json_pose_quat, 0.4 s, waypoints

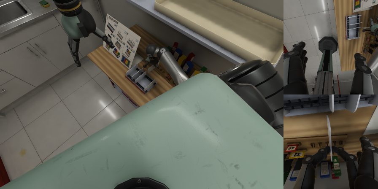R 564 -432 99, 16 -31 -94, 97 23 9, 0, tips 0 -8 145, 23 81 144, 0 7 146, -23 81 144. L 484 -39 503, 0 0 -100, 0 -100 0, 126, tips 0 76 145, 23 -74 147, 0 -74 147, -23 -74 147. Base. Head -31 66. Camera 106 -33 820, 35 -21 -91, -52 -86 0
{"right": {"position": [0.564, -0.432, 0.099], "rotation": [0.161, 0.615, 0.769, -0.070], "gripper": 0.000, "thumb": [0.000, -0.008, 0.145], "index": [0.023, 0.081, 0.144], "middle": [0.000, 0.007, 0.146], "ring": [-0.023, 0.081, 0.144]}, "left": {"position": [0.484, -0.039, 0.503], "rotation": [0.001, -1.000, 0.000, 0.001], "gripper": 0.126, "thumb": [0.000, 0.076, 0.145], "index": [0.023, -0.074, 0.147], "middle": [0.000, -0.074, 0.147], "ring": [-0.023, -0.074, 0.147]}, "base": [0.000, 0.000, 0.000], "head": [-0.543, 1.151]}

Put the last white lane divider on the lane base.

{"right": {"position": [0.508, -0.348, 0.099], "rotation": [0.159, 0.607, 0.776, -0.068], "thumb": [0.000, 0.001, 0.140], "index": [0.023, 0.079, 0.145], "middle": [0.000, -0.008, 0.139], "ring": [-0.023, 0.079, 0.145]}}
